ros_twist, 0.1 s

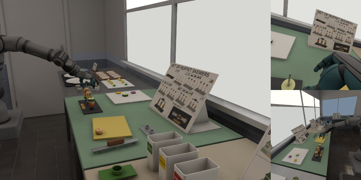R 553 -100 159, 18 39 -91, 91 -42 0, 26, tips 13 12 105, 12 66 105, 5 36 62. Base. Camera 373 -1395 473, 32 91 -25, 94 -33 -1

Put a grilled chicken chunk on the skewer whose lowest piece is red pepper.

twist: {linear: {x: -0.024, y: -0.211, z: -0.046}, angular: {x: 0.05, y: 0.02, z: -0.66}}
gripper: {position: 0.026}
thumb: {thumb_x: 0.000, thumb_y: 0.000, thumb_z: 0.000}
index: {index_x: 0.000, index_y: 0.000, index_z: 0.000}
middle: {middle_x: 0.000, middle_y: 0.000, middle_z: 0.000}
cmd_vel: {linear: {x: 0.000, y: 0.000}, angular: {z: 0.00}}
